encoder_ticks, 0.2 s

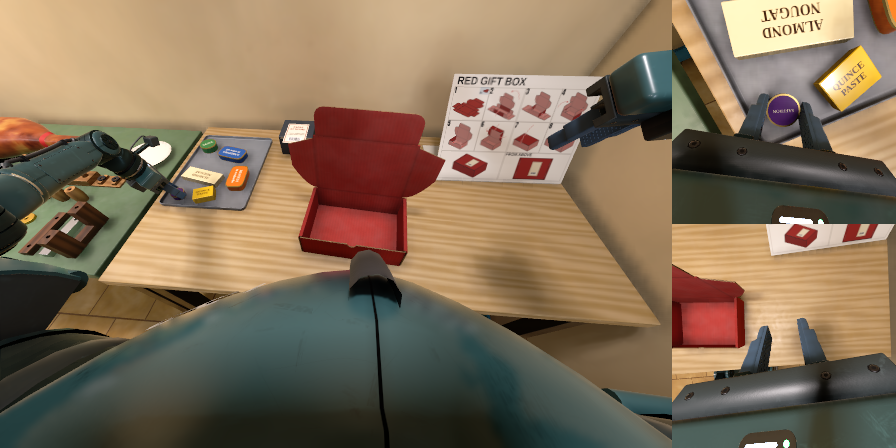R joints 87 70 -55 126 84 -100 43, 420 -290 348, 48 0 -88, 15 -98 8, 33. L joints 58 61 -70 45 102 -62 -57, 524 559 26, 29 -18 -94, -54 -84 0, 39. Torso joints 396. Base. Head 7 55. Camera 101 9 533, 58 7 -81, 12 -99 0
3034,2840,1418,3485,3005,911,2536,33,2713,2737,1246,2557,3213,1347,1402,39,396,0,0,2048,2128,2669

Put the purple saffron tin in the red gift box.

3034,2841,1418,3486,3005,912,2536,34,2722,2749,1247,2576,3207,1338,1415,30,396,0,0,2048,2128,2669
